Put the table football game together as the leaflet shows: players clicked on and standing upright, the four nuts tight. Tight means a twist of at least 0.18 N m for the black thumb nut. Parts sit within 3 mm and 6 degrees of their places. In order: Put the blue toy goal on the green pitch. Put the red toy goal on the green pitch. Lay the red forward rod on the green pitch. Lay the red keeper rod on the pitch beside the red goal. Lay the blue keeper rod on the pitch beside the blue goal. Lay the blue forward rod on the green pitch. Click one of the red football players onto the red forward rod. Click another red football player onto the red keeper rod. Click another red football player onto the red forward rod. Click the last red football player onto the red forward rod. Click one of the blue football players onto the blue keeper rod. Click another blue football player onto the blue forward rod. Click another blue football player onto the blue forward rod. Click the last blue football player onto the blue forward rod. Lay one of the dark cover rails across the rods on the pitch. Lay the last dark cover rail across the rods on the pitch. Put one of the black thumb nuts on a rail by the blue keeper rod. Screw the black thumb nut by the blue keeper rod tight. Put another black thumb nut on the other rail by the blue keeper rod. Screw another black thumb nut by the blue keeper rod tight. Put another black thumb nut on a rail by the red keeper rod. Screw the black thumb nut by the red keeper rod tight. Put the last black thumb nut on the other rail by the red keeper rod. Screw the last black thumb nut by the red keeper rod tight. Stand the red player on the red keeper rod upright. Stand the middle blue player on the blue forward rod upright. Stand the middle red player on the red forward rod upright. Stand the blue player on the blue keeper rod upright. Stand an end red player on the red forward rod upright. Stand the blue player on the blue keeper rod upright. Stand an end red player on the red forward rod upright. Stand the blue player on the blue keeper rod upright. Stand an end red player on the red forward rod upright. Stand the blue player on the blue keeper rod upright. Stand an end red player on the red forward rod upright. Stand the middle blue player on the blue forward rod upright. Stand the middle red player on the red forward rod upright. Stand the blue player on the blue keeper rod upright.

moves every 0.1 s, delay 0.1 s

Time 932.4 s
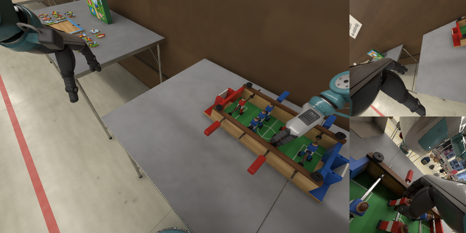C551 R594613324493599512414500449031t514524624i521570625m505571625e625552266 L449555329500600497492497400096t515512623i521394624m504394625e385539285

hold
R500493500
R500482500
R507474498499498499500
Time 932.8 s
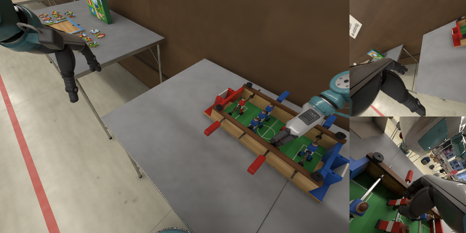C551 R595611324493599512414500449032t515524624i521570625m505571625e626551266 L449555329500600497492497400096t515512623i521394624m504394625e385539285

R521472494497495498500m499500500
R535481490495493497500
R545496487494491496500e499493504
R544510487493491496500e496497507
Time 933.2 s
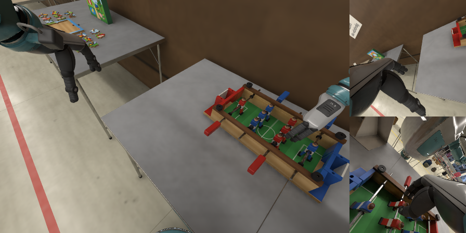C551 R605602321495600507418500442032t515524624i521570625m504571625e626547266 L449555329500600497492497400096t515512623i521394624m504394625e385539285

R536520490495492496500e494502509
R524525494496495497500
R512524496498497498500
R505518498
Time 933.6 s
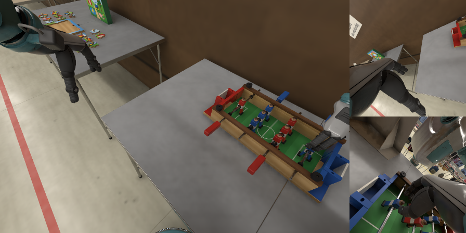C551 R619610317499600500424499435032t515524624i521570625m504571625e624549269 L449555329500600497492497400096t515512623i521394624m504394625e385539285

hold
R500502500
hold
hold
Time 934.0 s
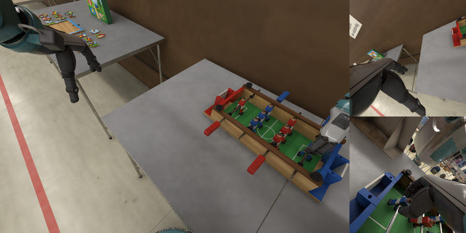C551 R619613317500600500425500434032t515524624i521570625m504571625e623550270 L449555329500600497492497400096t515512623i521394624m504394625e385539285

hold
Rt500505500i500497500m500496500
hold
Rt500505500i500496500m500495500
Rt500505500i500496500m500495500
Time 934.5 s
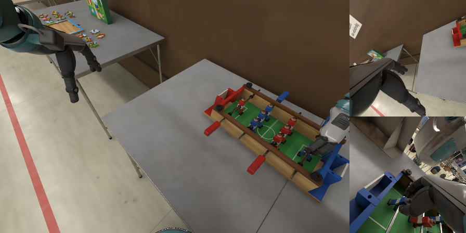C551 R619613317500600500425500434022t515529624i521566625m504566625e623550270 L449555329500600497492497400096t515512623i521394624m504394625e385539285

Rm500495500
Rt500504500i500496500m500495500
Rt500505500i500496500m500495500
Rt500499500m500501500
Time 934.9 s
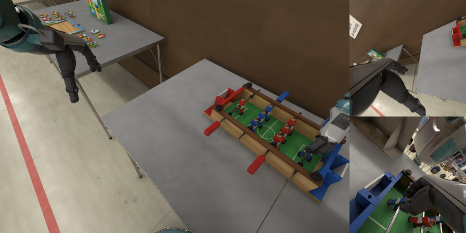C551 R619613317500600500425500434016t515532625i521562625m504562626e623550270 L449555329500600497492497400096t515512623i521394624m504394625e385539285

Rt500502499i500501500m500499499
Rt501507498i500498499m501497499
Rt501512497i499495499m501495499
Rt501513496i499493498m500494498
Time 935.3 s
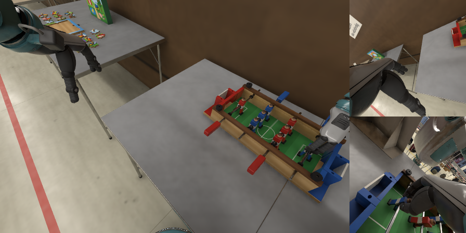C551 R619613317500600500425500434014t515533624i521562625m504562626e623550269 L449555329500600497492497400096t515512623i521394624m504394625e385539285

R500500500501501501500
R501500499502504502500
R501500498503506502500
R501500498504506503500
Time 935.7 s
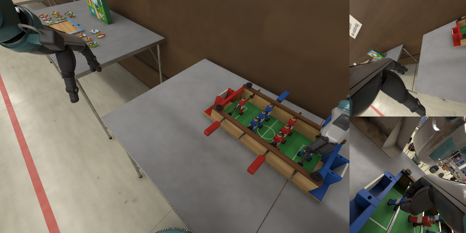C551 R619613316497600503421500439014t514533624i521561625m504562626e625550267 L449555329500600497492497400096t515512623i521394624m504394625e385539285

R502500498504506503500
R502500498504506503500
R502500498504506503500
R501500498504506503500
